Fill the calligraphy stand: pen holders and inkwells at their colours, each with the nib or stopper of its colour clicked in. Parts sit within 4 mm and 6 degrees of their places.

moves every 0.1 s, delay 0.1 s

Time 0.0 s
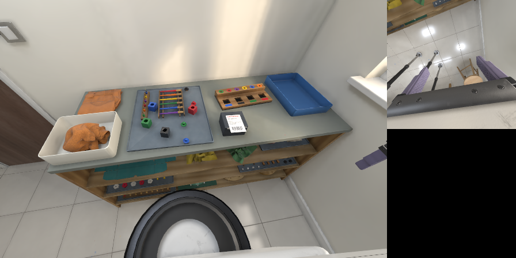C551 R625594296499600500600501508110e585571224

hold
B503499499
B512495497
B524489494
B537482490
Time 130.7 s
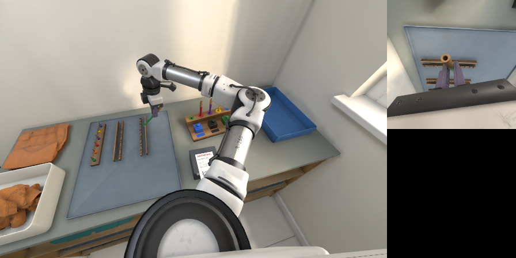C551 R461625374499600500552500415011e540566330

R554494525519488473500e507471491
R553494525520488474500e509473489
R552496525520488476500e511475487
R548499523520488478500e512480487
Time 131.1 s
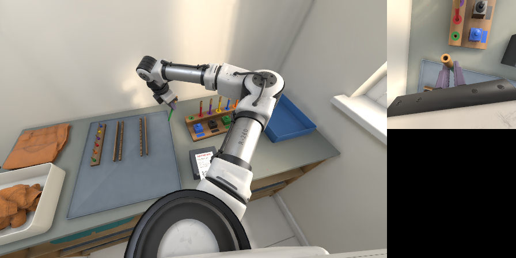C551 R479623383528593524564500423011e542558328

R541504520518489481500e512488489
R529508514513492487500e508497494
R518512509508496492500e504501498
R508511504504498497500
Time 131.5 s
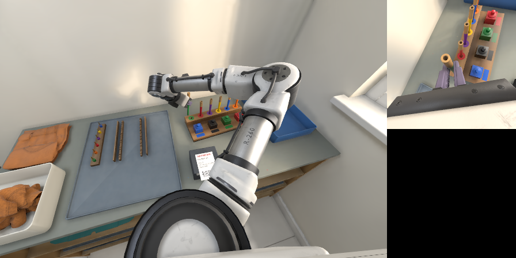C551 R497624391545573551575500434011e547553323

R502508501502499499500
R500504500
R500503500
hold
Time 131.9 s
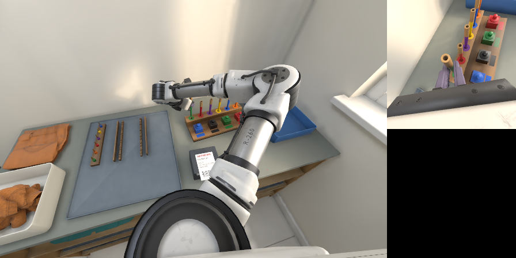C551 R498627392546571554576500435011e547554323

hold
hold
R500502499500500499500
R500504499499500498500
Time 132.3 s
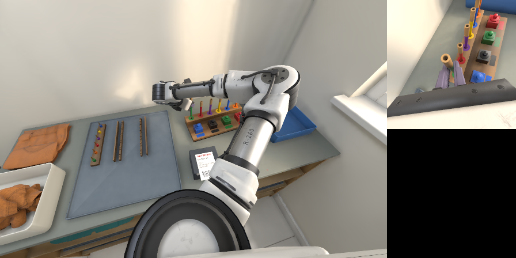C551 R498628392546571553576500435011e547554324

R500507499
R500509499
R500512500
R500514500
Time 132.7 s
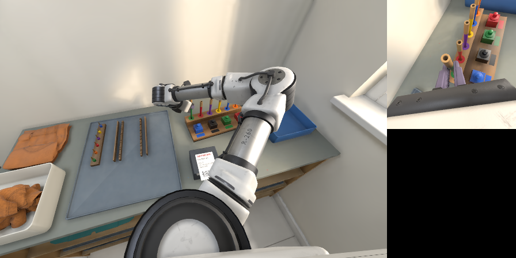C551 R498631392547571553576498435011e546556324

R500517500e496506504
R500519500e497508504
R500517500
R500514500
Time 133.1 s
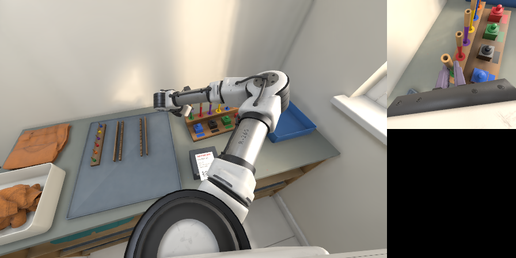C551 R498637392547571553576498435011e545559326

R500508500
R500505500
hold
hold
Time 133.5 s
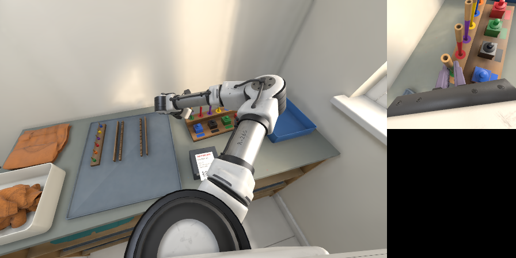C551 R498641392547571553576498435011e545562327

R500501500500500500519
hold
hold
hold
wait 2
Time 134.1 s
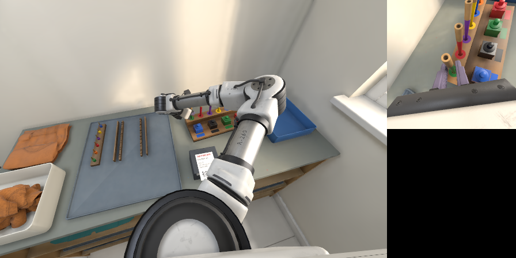C551 R498641392547571553576498435030e545562327

R500498499
R496493495
R490486490
R478478486498497502500e494486500
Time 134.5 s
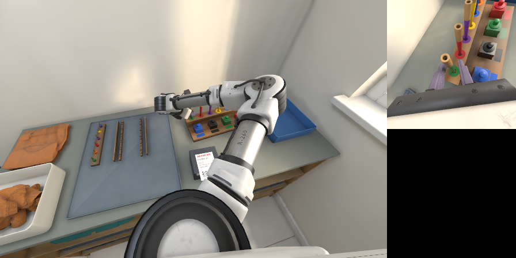C551 R498640391547571553576498435030e545561327

R466475484495493504497e493484500
R451484480492489506500e489490504
R440496476490486507500e482501510
R434504473489485507500e477508514
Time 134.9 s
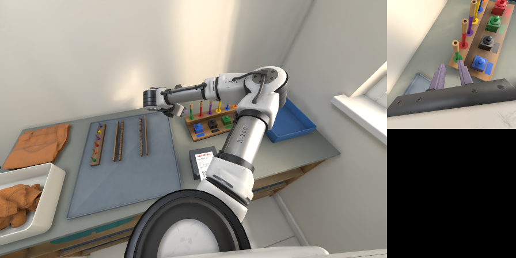C551 R485631385539576552581498442027e543556327

R433506473489484506500e474510515
R433506472488484506500e472510515
R433506472488484506500e468511515
R434506472488485505500e465513515
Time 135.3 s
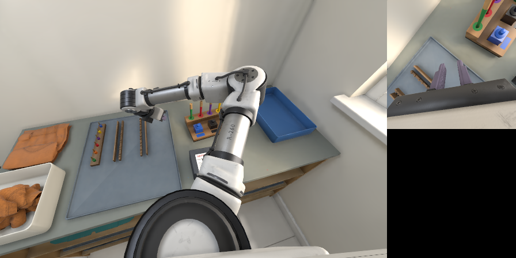C551 R458633374521586546592498461027e532559333

R434506472488484504500e461514514
R435505471487484503500e459513512
R435505471487484503500e456513510
R435504471487484502500e452514508
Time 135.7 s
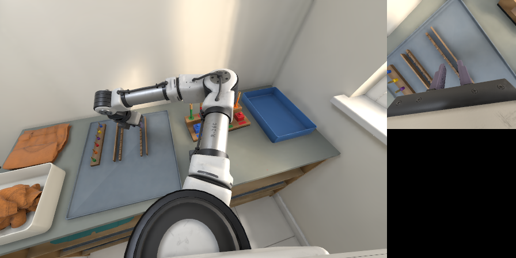C551 R432635362507594534598499482027e517564338

R435504471487484502500e450516506
R435504471486485501500e445514502
R437506471487485500500
R442509473488486499500
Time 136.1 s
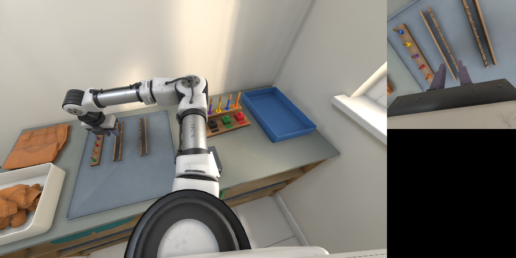C551 R406637350500599516600499504027e496570341

R449511476489487499500
R464514483492491499500e463513493
R478515490496494500500e478508495
R491512496
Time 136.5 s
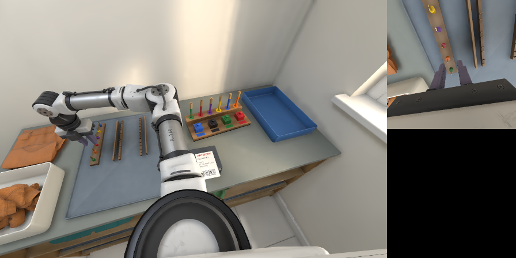C551 R386640341500600501598499521027e476576338

R498510498
R500504500
hold
hold
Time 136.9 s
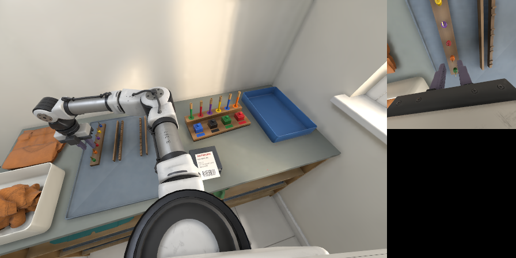C551 R384645340500600500597500523027e473578337

R501509501
R502518501
R502526501
R501526501500501500500
